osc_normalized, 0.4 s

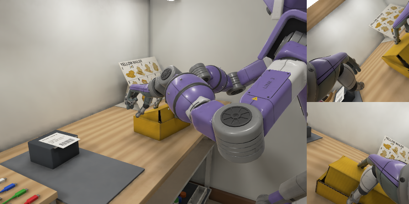R 538 35 879, 18 11 -98, 97 -18 16, 96, tips 14 -10 124, 23 104 125, 6 107 125, -10 40 66. L 557 251 941, 44 4 -90, -86 29 -42, 32, tips 15 -23 124, 23 -71 125, 7 -70 126, -10 -41 66. Base. Camera 84 930 1214, 48 -83 -28, -86 -50 0

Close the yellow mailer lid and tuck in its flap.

[-0.045, 0.006, -0.048, 0.015, 0.100, 0.007, -1.00, 0.000, 0.000, 0.000, 0.001, -0.008, 0.004, 0.004, -0.006, 0.000, 0.000, 0.000, 0.000, 0.000, 0.000, 0.000, 0.000, 0.000, 0.000, 0.32, 0.000, 0.000, 0.000, 0.000, 0.000, 0.000, 0.000, 0.000, 0.000, 0.000, 0.000, 0.000, 0.000, 0.000, 0.000]
